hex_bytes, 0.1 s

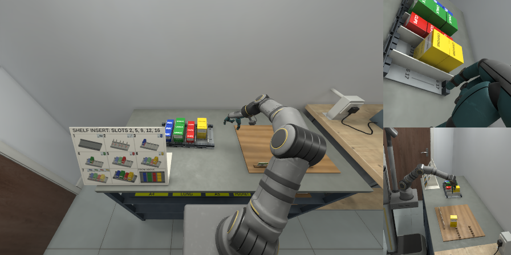R 226 539 537, 0 100 0, -84 0 54, 43, tips 12 1 105, 13 78 105, 6 37 62. Base. Head 0 46. Camera 683, 0 72 70, 100 0 0

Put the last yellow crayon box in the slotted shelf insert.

7626C37F87F47F68F8755800800800800800800800800800800800800800800
